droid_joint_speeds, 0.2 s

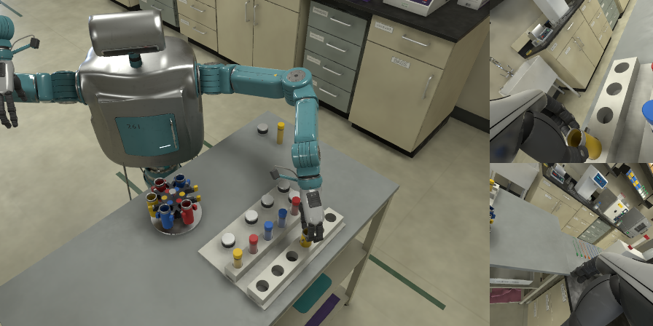R joints 145 77 -59 131 116 -115 60, 299 -314 322, 0 0 -100, 100 -1 0, 96, tips 15 -12 123, 21 106 124, 4 106 125. L joints 126 61 -119 78 85 -50 29, 640 458 91, 0 0 -100, -99 -16 0, 24, tips 15 -27 124, 21 -66 125, 4 -67 125. Torso joints 208. Base. Camera 1280 200 1016, -71 9 -70, 12 99 1

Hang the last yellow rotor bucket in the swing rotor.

[0.00, 0.00, 0.00, 0.00, 0.00, 0.00, 0.00, 0.00, 0.000, 0.000, 0.000, 0.000, 0.000, 0.000, 0.000, 0.000, 0.000, 0.01, 0.00, 0.01, 0.00, 0.01, -0.02, -0.01, 0.90, 0.000, 0.000, 0.000, -0.002, 0.005, 0.000, 0.000, 0.005, -0.001, 0.000, 0.000, 0.000, 0.00]
